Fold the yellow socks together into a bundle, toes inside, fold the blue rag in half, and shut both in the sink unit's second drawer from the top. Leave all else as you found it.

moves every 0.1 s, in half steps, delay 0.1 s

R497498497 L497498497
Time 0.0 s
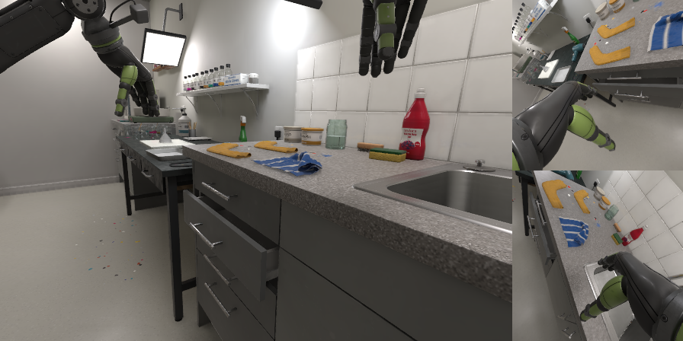C513 R536485338500600499525501597096t515488623i521606624m504606625r487607622l472604602e562478260 L430502402499600500475500403096t515512623i521394624m504394625r487393622l472396602e364493353

R497492497 L497492497
R497478500e500482503 L497478500e500480500
R497460500e500462503 L497462500e500464500
R497450500e500454503 L499450499e501454501
R497454497e500462506 L497454497e504460502
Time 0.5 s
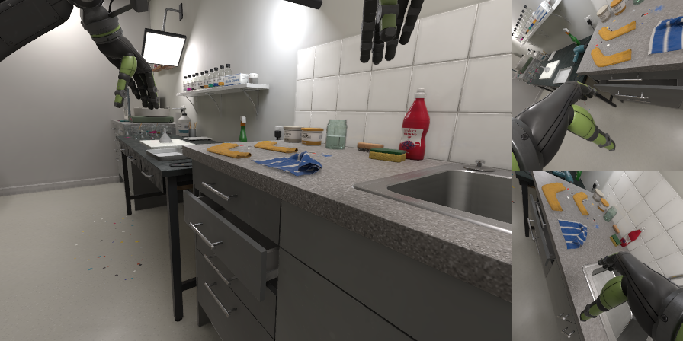C513 R536479338500600499525501597096t515488623i521606624m504606625r487607622l472604602e562474261 L430496402499600500475500403096t515512623i521394624m504394625r487393622l472396602e364489353

R497456497e498464504 L497456497e503462500
R497460497e500462500 L499462499e500464500
R497474497e502468496 L497474500e499472499
Re502484496 L496490498e499486499
hold
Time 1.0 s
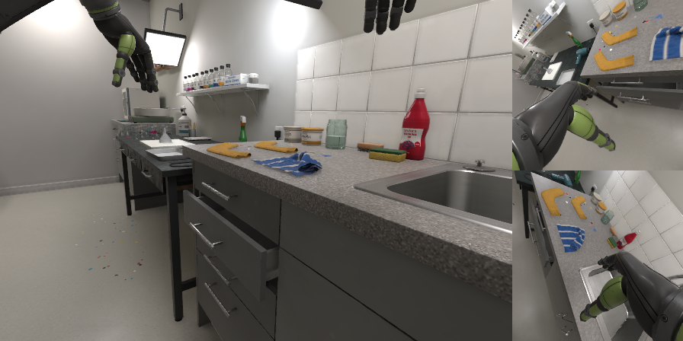C513 R536470338500600499525501597096t515488623i521606624m504606625r487607622l472604602e562464261 L430486402499600500475500403096t515512623i521394624m504394625r487393622l472396602e364479353

hold
hold
hold
B501501499
B504504497
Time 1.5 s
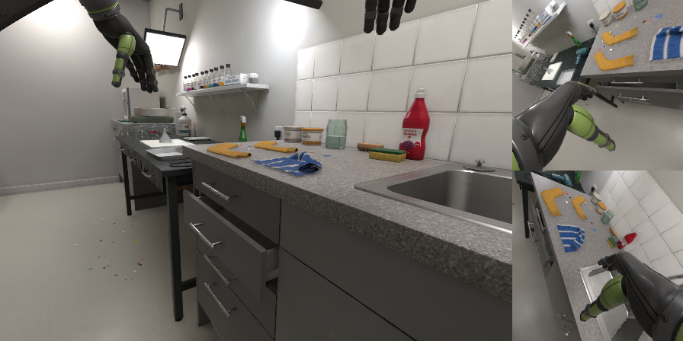C513 R536470338500600499525501597096t515488623i521606624m504606625r487607622l472604602e562463260 L430487402499600500475500403096t515512623i521394624m504394625r487393622l472396602e364479353

B508509492
B513514488
B519518483
B524523480
R497498503 B527527476
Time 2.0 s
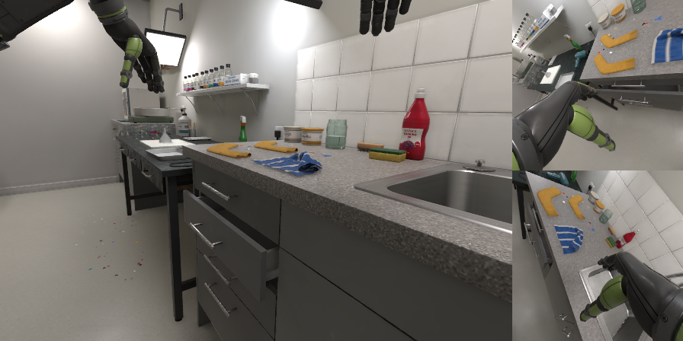C513 R535470341500600499529501596096t515488623i521606624m504606625r487607622l472604602e558463263 L431487410499600500471500404096t515512623i521394624m504394625r487393622l472396602e363479362

B531531472
B535534468
B539538465
B542541463
B545543460
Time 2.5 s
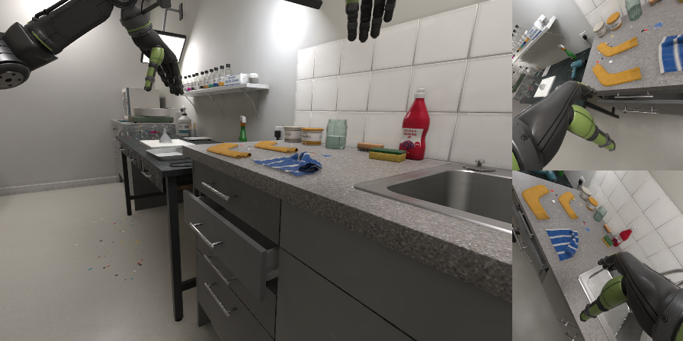C513 R532470353500600499542501591096t515488623i521606624m504606625r487607622l472604602e544463272 L438487434499600500458500409096t515512623i521394624m504394625r487393622l472396602e364479397

B548545458
B550547457
B551548456
B552549454
B553550453
